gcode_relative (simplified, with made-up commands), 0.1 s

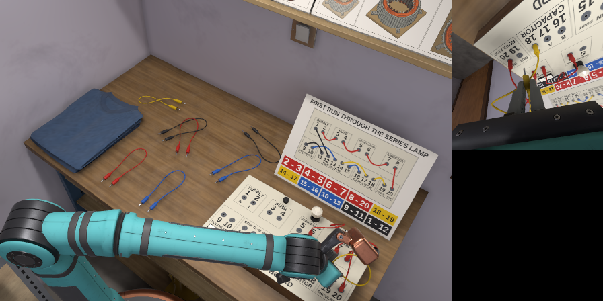R 155 -571 159, 35 -45 -82, 80 60 1, 10. Camera -350 -359 1153, 66 6 -75, 9 -100 -1

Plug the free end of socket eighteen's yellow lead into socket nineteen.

G91 G1 X1.3 Y-2.6 Z-11.0 A-2.4 B-2.0 C1.8 S0.0
